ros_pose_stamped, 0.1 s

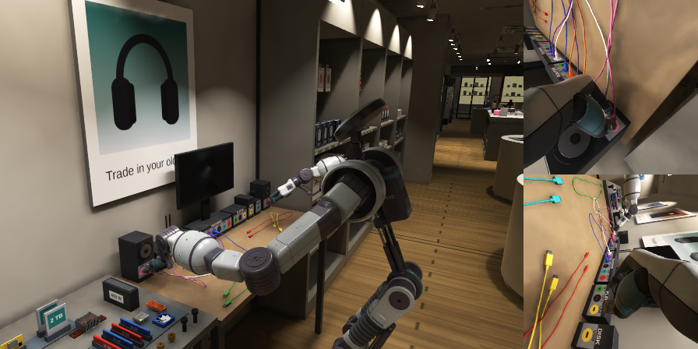R 674 -296 158, 75 8 -66, 0 99 12, 16, tips 21 33 153, 23 84 155, 9 54 92. L 812 551 59, 76 32 -57, -5 90 44, 0, tips 19 -46 153, 25 -71 156, 9 -56 78. Base. Camera -320 1540 835, 49 -84 -24, -86 -50 1
right_pose: {position: {x: 0.6740, y: -0.2959, z: 0.1583}, orientation: {x: 0.027, y: 0.910, z: 0.056, w: 0.410}}
right_gripper: {position: 0.0159}
right_thumb: {thumb_x: 0.0210, thumb_y: 0.0326, thumb_z: 0.1531}
right_index: {index_x: 0.0232, index_y: 0.0836, index_z: 0.1545}
right_middle: {middle_x: 0.0088, middle_y: 0.0542, middle_z: 0.0924}
left_pose: {position: {x: 0.8115, y: 0.5506, z: 0.0590}, orientation: {x: 0.073, y: 0.882, z: 0.215, w: 0.412}}
left_gripper: {position: 0.0000}
left_thumb: {thumb_x: 0.0188, thumb_y: -0.0461, thumb_z: 0.1530}
left_index: {index_x: 0.0254, index_y: -0.0713, index_z: 0.1557}
left_middle: {middle_x: 0.0089, middle_y: -0.0559, middle_z: 0.0784}
base: {forward: 0.0000, left: 0.0000, turn_left: 0.000}

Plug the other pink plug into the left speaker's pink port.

right_pose: {position: {x: 0.6743, y: -0.2960, z: 0.1580}, orientation: {x: 0.027, y: 0.910, z: 0.056, w: 0.409}}
right_gripper: {position: 0.0161}
right_thumb: {thumb_x: 0.0213, thumb_y: 0.0323, thumb_z: 0.1531}
right_middle: {middle_x: 0.0088, middle_y: 0.0542, middle_z: 0.0926}
left_pose: {position: {x: 0.8152, y: 0.5500, z: 0.0566}, orientation: {x: 0.073, y: 0.882, z: 0.215, w: 0.412}}
left_thumb: {thumb_x: 0.0248, thumb_y: -0.0767, thumb_z: 0.1405}
left_index: {index_x: 0.0300, index_y: -0.0411, index_z: 0.1422}
left_middle: {middle_x: 0.0089, middle_y: -0.0559, middle_z: 0.0783}
base: {forward: 0.0000, left: -0.0001, turn_left: 0.000}
